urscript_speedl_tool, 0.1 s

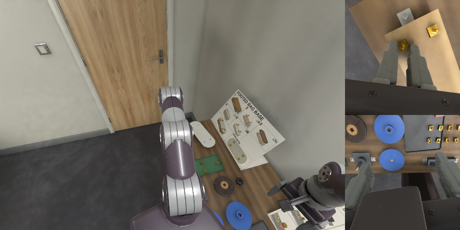R 356 549 120, 0 100 0, 43 0 -90, 94. L 1 837 624, 10 95 30, 94 1 -35, 18. Base. Head 65 46. Camera 890, 0 72 69, 100 0 0

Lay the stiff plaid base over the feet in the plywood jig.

speedl(in_tool([0.000, 0.000, 0.000, 0.00, 0.00, 0.00]), a=5) # right
rq_move(0) # right
speedl(in_tool([0.037, -0.001, -0.116, 0.00, 0.00, 0.00]), a=5) # left
rq_move(206) # left
set_base([0.000, 0.000, 0.00])
set_head([0.00, 0.00])
